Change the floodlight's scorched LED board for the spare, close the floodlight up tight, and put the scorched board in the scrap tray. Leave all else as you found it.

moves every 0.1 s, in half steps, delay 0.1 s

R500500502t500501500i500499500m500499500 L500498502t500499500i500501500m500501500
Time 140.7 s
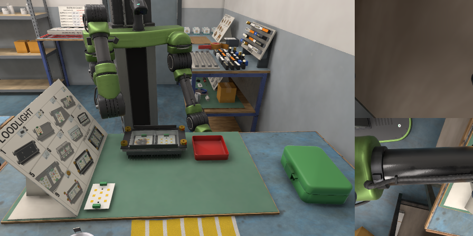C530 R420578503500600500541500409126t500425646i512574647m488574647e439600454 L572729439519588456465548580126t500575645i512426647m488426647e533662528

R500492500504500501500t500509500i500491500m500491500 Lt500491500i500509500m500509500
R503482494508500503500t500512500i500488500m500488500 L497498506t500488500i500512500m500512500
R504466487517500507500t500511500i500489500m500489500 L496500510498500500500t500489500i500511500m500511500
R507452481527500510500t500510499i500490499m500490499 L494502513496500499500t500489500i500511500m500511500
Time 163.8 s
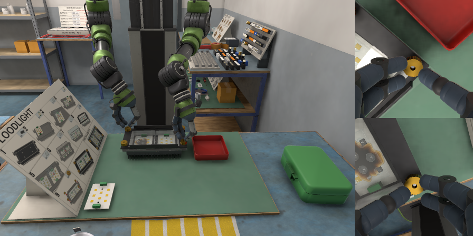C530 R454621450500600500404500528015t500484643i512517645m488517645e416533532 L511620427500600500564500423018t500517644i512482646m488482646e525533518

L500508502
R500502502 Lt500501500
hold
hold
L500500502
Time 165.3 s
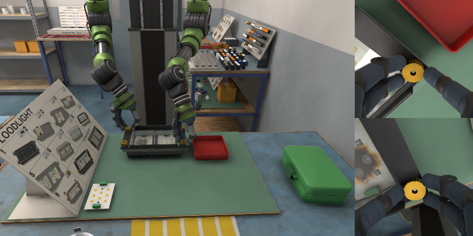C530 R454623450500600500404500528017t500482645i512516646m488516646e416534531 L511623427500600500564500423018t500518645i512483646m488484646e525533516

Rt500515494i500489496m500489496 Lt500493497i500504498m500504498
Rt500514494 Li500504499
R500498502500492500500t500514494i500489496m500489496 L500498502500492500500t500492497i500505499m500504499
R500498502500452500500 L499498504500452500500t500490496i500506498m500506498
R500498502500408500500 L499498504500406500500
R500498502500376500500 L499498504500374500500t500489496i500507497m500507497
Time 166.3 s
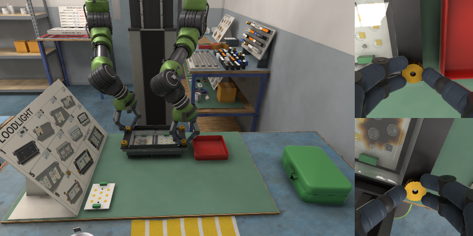C530 R454623450500600499417499445015t500483644i512516646m488515646e420534518 L511623428499600499600501499015t500517645i512485645m488485645e519530502

R500496502502360500500 L498496502502358500500
R500496502502360500500 L498496502502358500500
R500496502502358500500 L498496502502360500500
R500498502500358502500 L498496502502360500500
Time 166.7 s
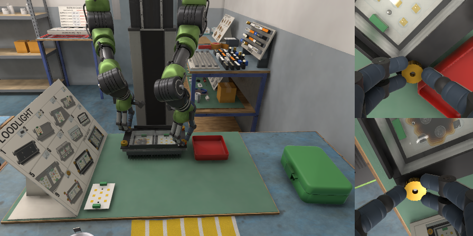C530 R454623450500600499487500401015t500483644i512516646m488515646e424533508 L511623428500600499566501575015t500517644i512485646m488485645e518524488

R500498502500358502500 L498496502500358500500
R500498502500360502500 L498496502500358502500
R500498502500358502500 L500496502500360502500
R500498502500358502500 L500496502500360502500
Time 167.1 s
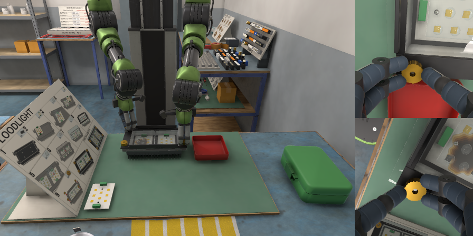C530 R454623450501600500566499425015t500483644i512516646m488515646e427532507 L510623428501600499486501599015t500517644i512485646m488485646e522523485

R500498502500358500500 L500498500500360500500
R502498502500358500500 L500498500500358500500
R502498502500358500500 L500498500500360502500
R502498502498358502500 L500496502498360502500
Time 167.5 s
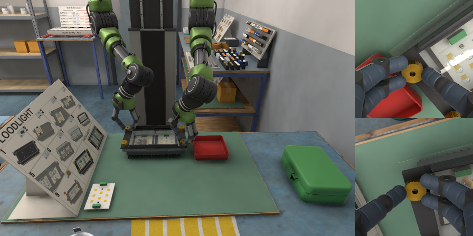C530 R454623450501600501600499500015t500483644i512516646m488515646e424533514 L510623428501600500416501555015t500517644i512485646m488485646e527528495

R502498502498358500500 L500498502498360502500
R502498502498358500500 L500498502498360500500
R501498504498360500500 L500498502500362500500
R499498504496370499500 L502498502498374500500t500487495i500510496m500511496
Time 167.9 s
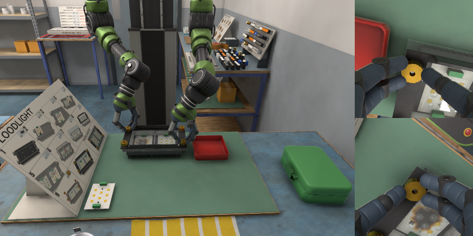C530 R454623449500600502565499576015t500483644i512515646m488515646e417534525 L510623427501600501404501473015t500517644i512485646m488484646e528532511

R499498504496384497500 L501498504498386500500
R499498504496404497500 L499498504498406500500
R500498502496438497500 L499498504498440500500
hold
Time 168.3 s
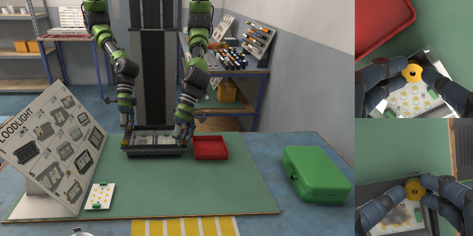C530 R454623450499600501499499600015t500483644i512515646m488515646e411533534 L510623427500600501446501416015t500517644i512485646m488485646e528534521

hold
hold
hold
R500494502t500509497i500493498m500494498 L500494502t500491497i500506498m500507498
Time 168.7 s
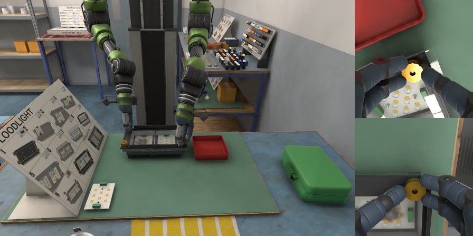C530 R454623449500600500486500599015t500483644i512515646m488515646e411533535 L510623427499600500457500410015t500517644i512485646m488485646e528534522

R501490504500502500500t500502500i500498500m500498500 L500490502500504498500t500498499i500502499m500502499
R501482504500516500500t500499500i500501500m500501500 L500484502500516498500t500501500i500499500m500499500
R501478504500534500500t500498500i500502500m500502500 L499478504500536498500t500503500i500498500m500498500
R499480504500568500500t500498499i500503499m500503499 L499482504500568498500i500497500m500496500
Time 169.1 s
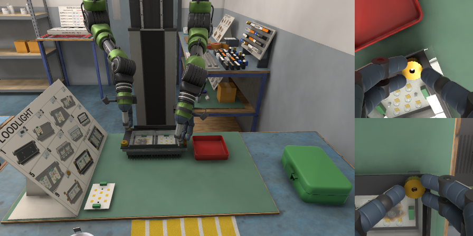C530 R454621450500600500491500600016t500482645i512516646m488515646e411533536 L510621427500600500452500412015t500517644i512484646m488485646e528534523

R500486500500596500500t500498500i500504500m500504500 L500486502500598500500t500504501i500496501m500495501
R500492498500620500500t500498500i500504500m500504500 L500492500500620500500t500503501i500496501
R501496496500630502500t500498501m500503501 L500496500500630502500
R500498500500636502500t500498501 L500498500500636502500i500498500m500498500
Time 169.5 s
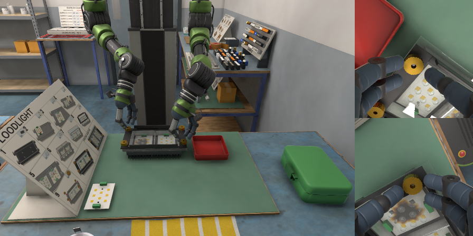C530 R454619450501600501548499588023t500480644i512520646m488519646e412533531 L510619428501600500411501454024t500521645i512480647m488480646e528533518

R500498502500636502500m500502501 L500498502500636502500t500501500
R499498504500636502500 L499498504502638500500m500499500
R499498504500636502500t500499500 L499498504502638500500
R500498502502638500500 L499498504502638500500
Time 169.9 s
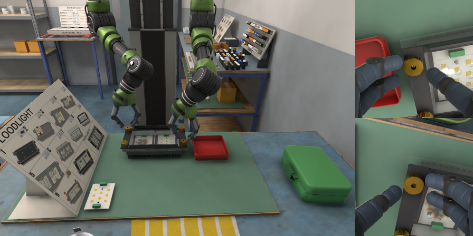C530 R454619450500600499597500524026t500478645i512521646m488521647e420534521 L510619427500600499406501534026t500522645i512479646m488479646e528531504

R500498502502638500500 L499498504502636498500
R500498502502636500500 L499498504502636498500
R499498504502636500500 L500498502500636498500
R500498502500636500500 L500498502500636500500
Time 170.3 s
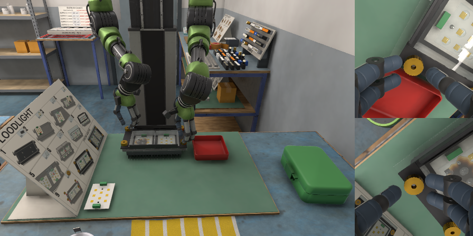C530 R454619450500600499583500444027t500477645i512521646m488521647e426533511 L511619428500600499462501593027t500522645i512479646m488479646e525526491

R499498504500636500500 L499498504500636500500
R500498502500636500500 L499496504502636498500
R500498502502636498500 L499496504500636498500
R500498502502636498500 L500498502500636498500
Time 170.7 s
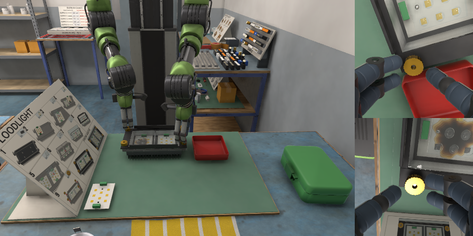C530 R454619450500600499515499401027t500477645i512521646m488521647e425532507 L511619428500600499543501590027t500522645i512479646m488479646e520524488

R502498502500636500500 L502500502500636498500
R501498504500636500500 L502498500500636498500
R502498502500636500500 L502498502500636498500
R502498502500636498500 L502498502500636500500
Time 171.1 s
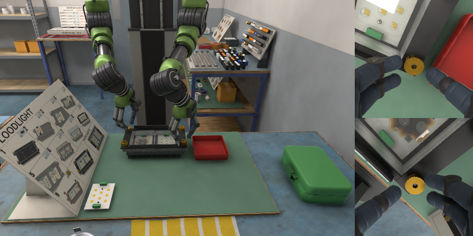C530 R454619450499600500437500422027t500477645i512521646m488521647e421533513 L511619427499600500596500529027t500522645i512479646m488479646e518528496

R500500502500636500500 L500498502498636500500
R500502502498636500500 L500500502498636500500
R500504502498634500500 L500504502498634500500
R502514502498600500500 L502514502498600500500
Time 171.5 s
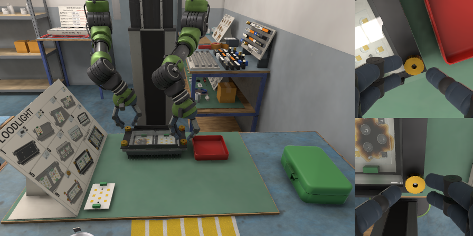C530 R454619450499600501400500494027t500477645i512521646m488521647e418534526 L511619427500600501586501449027t500522645i512479646m488479646e522532510

R502524502498554500500 L502524500498554500500
R500522500 L500522500
R498514500 L500514500
hold
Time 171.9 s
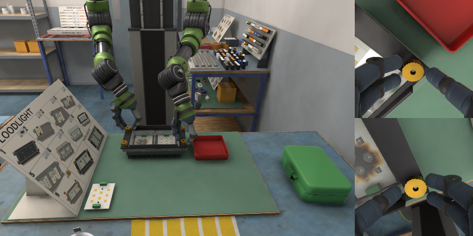C530 R455623450500600500404500528027t500477645i512521646m488521647e416534531 L511622427500600500564500423027t500522645i512479646m488479646e524533516

hold
hold
hold
hold
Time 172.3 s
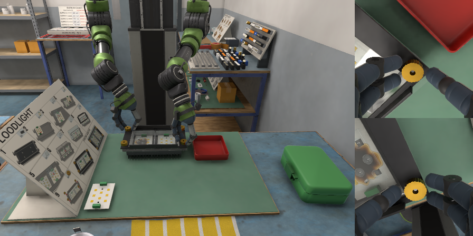C530 R454623450500600500404500528027t500477645i512521646m488521647e416534531 L511623427500600500564500423027t500522645i512479646m488479646e525533516

Rt500505500i500496500m500495500 Lt500496500i500505500m500504500
hold
Rm500495500 Lt500496500m500505500
Rt500504500i500496500m500496500 Lt500496500i500504500m500505500
